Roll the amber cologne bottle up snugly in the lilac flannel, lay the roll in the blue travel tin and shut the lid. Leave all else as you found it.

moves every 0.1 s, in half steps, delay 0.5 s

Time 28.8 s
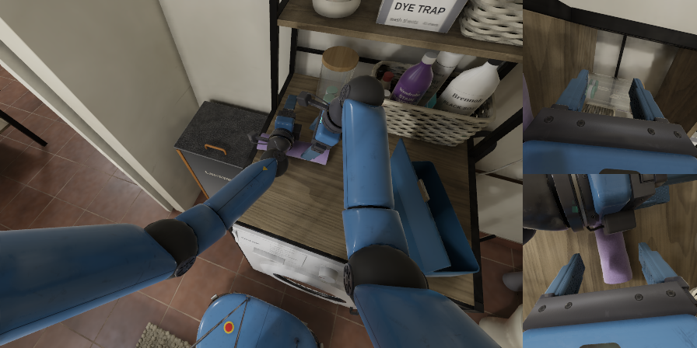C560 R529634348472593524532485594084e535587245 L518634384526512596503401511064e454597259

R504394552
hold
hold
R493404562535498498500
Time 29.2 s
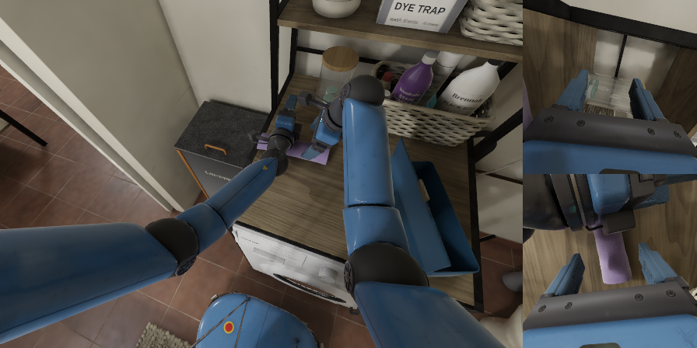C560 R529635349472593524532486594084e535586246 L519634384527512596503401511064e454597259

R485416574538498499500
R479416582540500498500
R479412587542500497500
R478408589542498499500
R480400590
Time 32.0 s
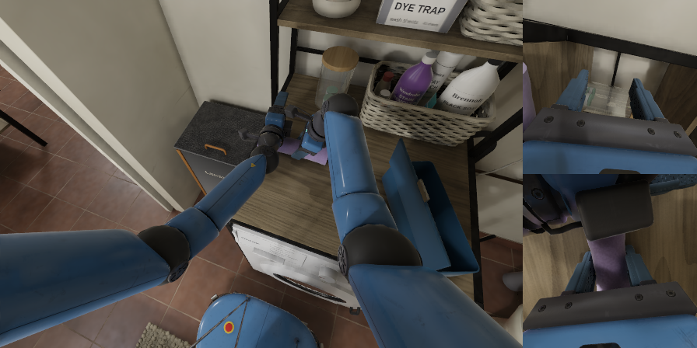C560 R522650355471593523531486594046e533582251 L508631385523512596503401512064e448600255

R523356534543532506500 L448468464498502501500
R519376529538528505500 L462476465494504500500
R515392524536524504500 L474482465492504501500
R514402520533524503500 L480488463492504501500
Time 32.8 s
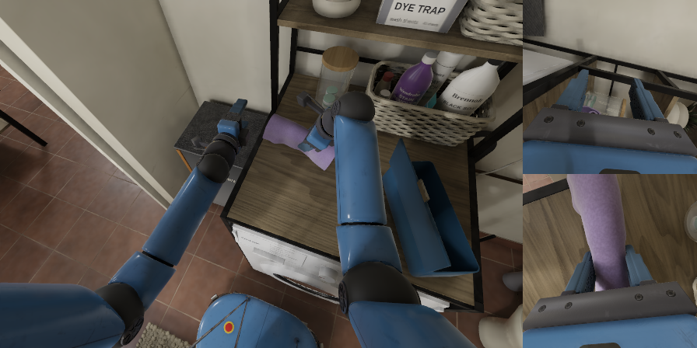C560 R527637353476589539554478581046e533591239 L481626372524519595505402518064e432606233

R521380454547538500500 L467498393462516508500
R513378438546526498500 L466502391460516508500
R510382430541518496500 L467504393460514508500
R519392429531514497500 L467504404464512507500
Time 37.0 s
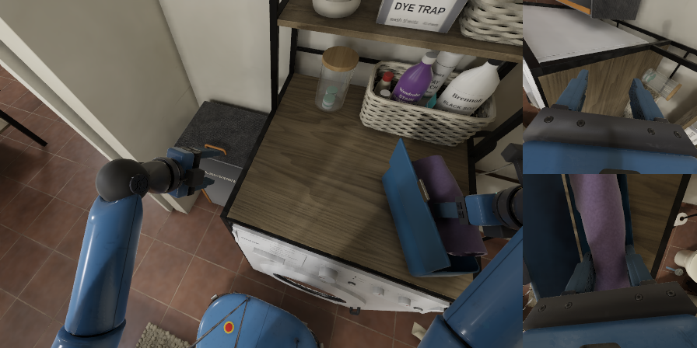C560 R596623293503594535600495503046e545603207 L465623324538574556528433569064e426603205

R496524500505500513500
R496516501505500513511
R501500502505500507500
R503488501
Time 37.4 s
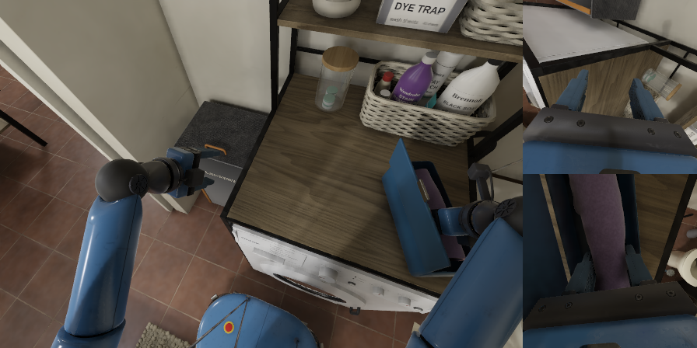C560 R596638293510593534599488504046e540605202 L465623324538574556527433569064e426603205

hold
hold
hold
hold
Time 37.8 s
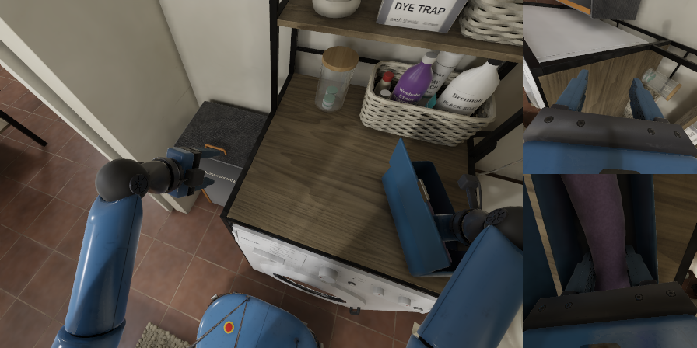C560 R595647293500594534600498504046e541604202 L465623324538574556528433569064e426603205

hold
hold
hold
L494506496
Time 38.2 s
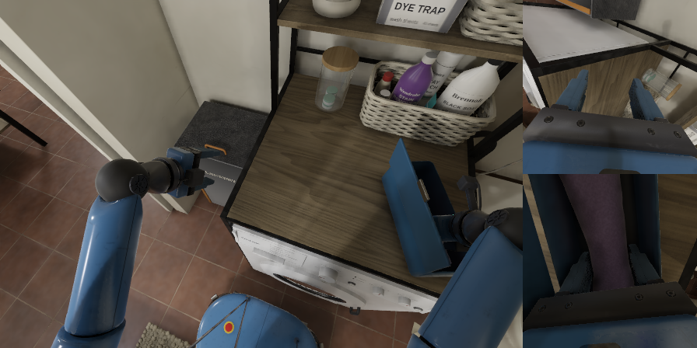C560 R594648293499594534600500504057e541604202 L465623324538574556527433569064e426603205

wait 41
R505458502
R505428502506500493500
R512404508506498481500
R519386516506494466460
R520378525511492453460
R519376527511492449460
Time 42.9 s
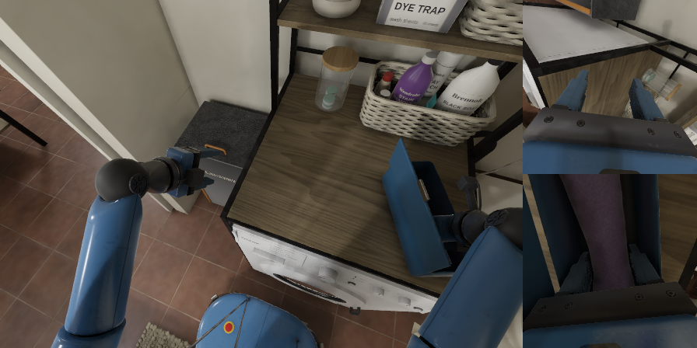C560 R594648293499594534600500504057e541604202 L464623324538574556527433569064e426603205

R508376527511494453500
R491380527509494460460
R459404528509496471461
R428430531508498482500
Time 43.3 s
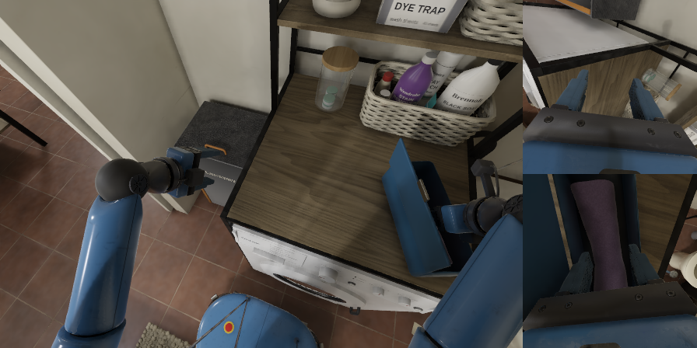C560 R595634294506594535599491505057e542604204 L465623324538574556528433569064e426603205

R407456530507498491500
R400478529
R410508523
R429534516
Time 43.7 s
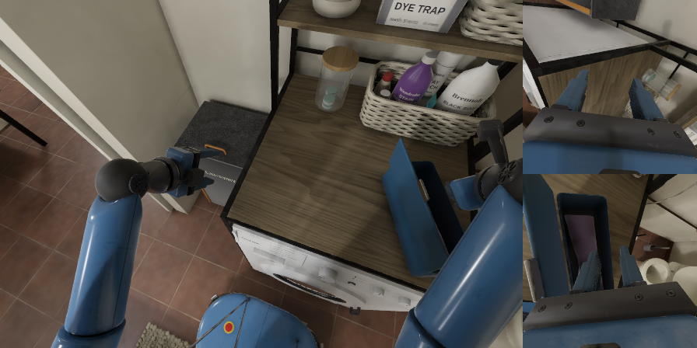C560 R597608301537584540589456511024e541603209 L464623324538574556527433569064e426603205

R459548509
R485546501504500500500
R497524497
R499502496
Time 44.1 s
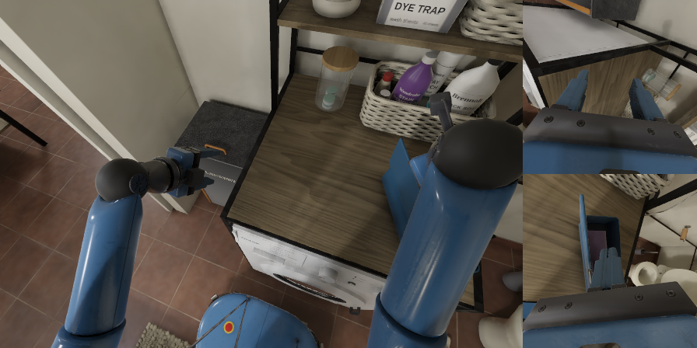C560 R579601308543581541585449511000e536603213 L464623324538574556527433569064e426603205

hold
hold
R522482501
R549478501
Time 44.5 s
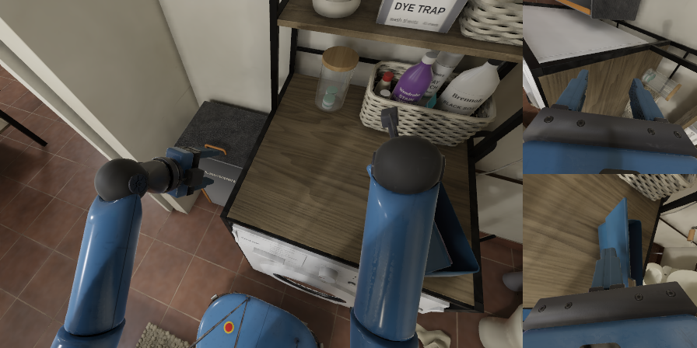C560 R569612311543580541585449511000e533604207 L464623324538574556527433569064e426603205

R566478501506500498500
R575480500
R577490501508500497500
R573502503
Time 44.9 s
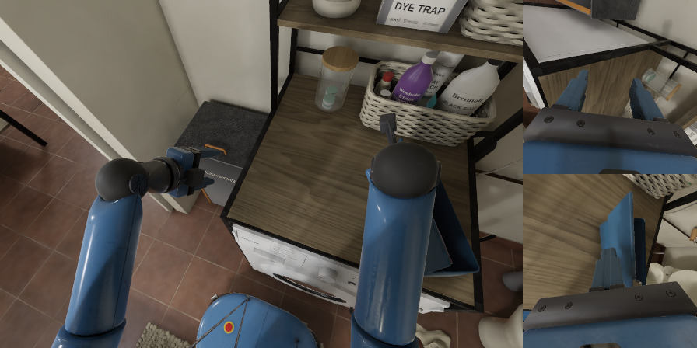C560 R569614310543581541585449511000e533604206 L464623324538574556528433569064e426603205

R565516502
R554522501
R539522503509500495500
R525516504
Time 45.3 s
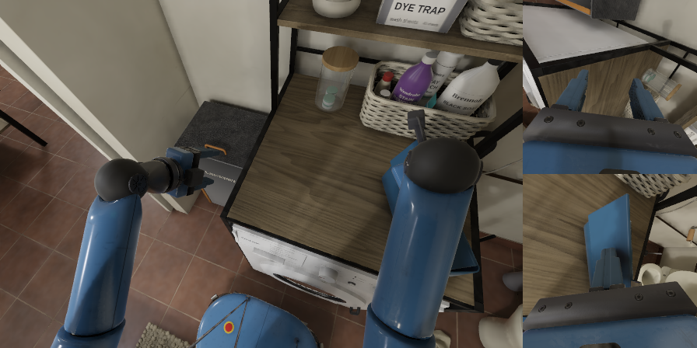C560 R583614311542581541586449511000e536604209 L464623324538574556527433569064e426603205

R515508501
R509498501
R505486502
hold
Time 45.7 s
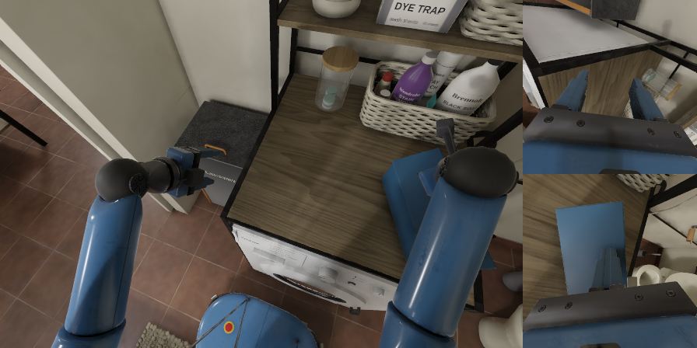C560 R598622312542581541586450511000e539603210 L464623324538574556527433569064e426603205

R503476503
hold
R503472503508500497540
R503454501508500497540
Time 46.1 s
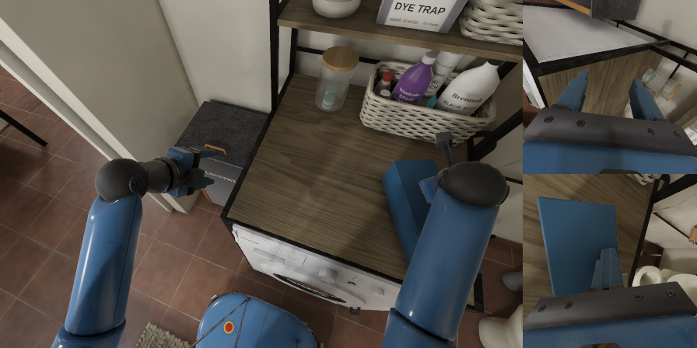C560 R601630312543580541585449511000e539604208 L464623324538574556528433569064e426603205

R500432496508500497540
R492414477508500497540
R483408455506500498540
R479410444505500496540
R479416442505500496527
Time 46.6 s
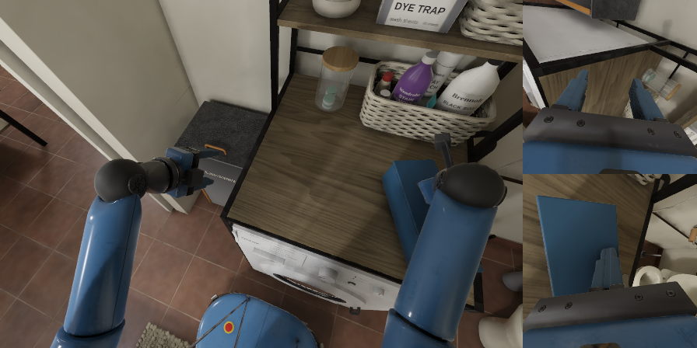C560 R601630312543580541585449511000e539604208 L464623324538573556527433569064e426603205

R481430449
R487444464 L496508495
R492464479
hold
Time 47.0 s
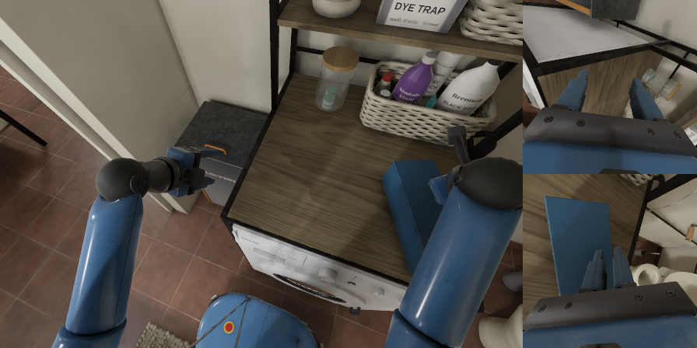C560 R600621308542581541586450512016e539604207 L465623324538574556528433569064e426603205

hold
hold
hold
hold
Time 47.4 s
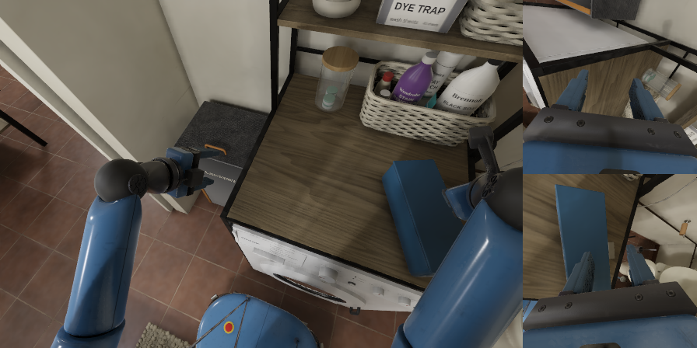C560 R595607296543581541585449512050e537605203 L464623323538573556527433569064e426603205

hold
hold
hold
hold
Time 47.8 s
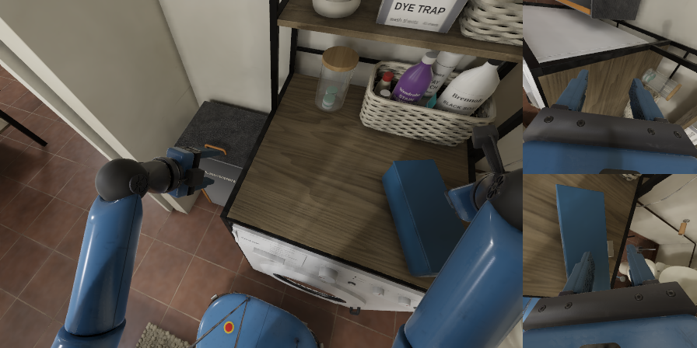C560 R595606295543581541585449512050e537605203 L465623324538574556528433569064e426603205

hold
hold
hold
hold
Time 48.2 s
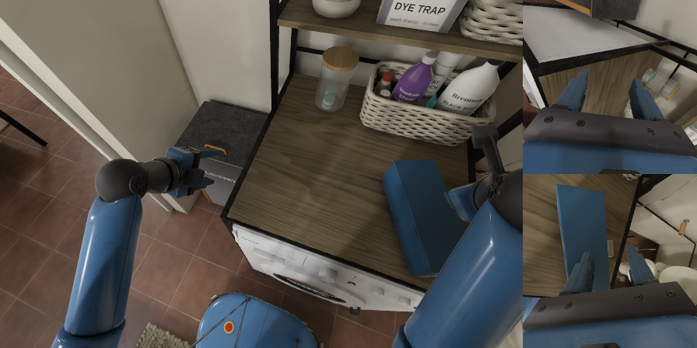C560 R595606295543581541585449512050e537605203 L464623324538574556527433569064e426603205

hold
hold
hold
hold
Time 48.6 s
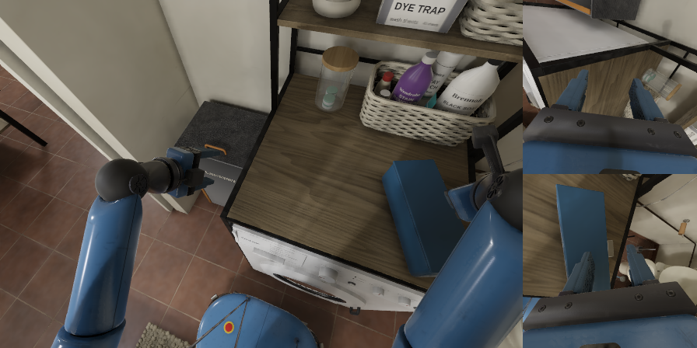C560 R595606295543581541585449512050e537605203 L464623324538574556527433569064e426603205

done
